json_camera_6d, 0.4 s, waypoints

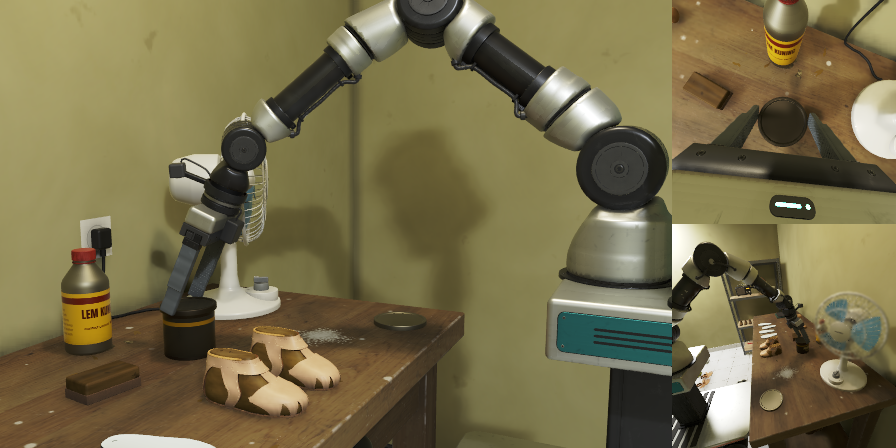R -250 121 1142, -39 89 23, 23 -14 96, 92. Camera 1256, 0 -99 -14
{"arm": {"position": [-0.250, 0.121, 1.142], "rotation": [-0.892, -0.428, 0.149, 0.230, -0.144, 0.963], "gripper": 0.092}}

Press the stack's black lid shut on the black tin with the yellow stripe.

{"arm": {"position": [-0.251, 0.122, 1.142], "rotation": [-0.891, -0.428, 0.148, 0.229, -0.145, 0.963], "gripper": 0.114}}
